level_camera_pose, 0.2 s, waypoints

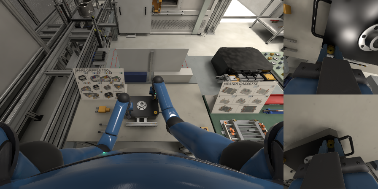R 109 801 469, 0 100 0, 98 0 -20, 25. L -111 802 333, 0 100 0, 99 0 11, 25. Base. Head 0 58. Camera 906, 0 85 53, 100 0 0
R527700367500600500598500480025 L472700333500600500599500511025 B500500500 E500500

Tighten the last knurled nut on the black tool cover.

R527700367500600500598500480012 L472700333500600500599500511012
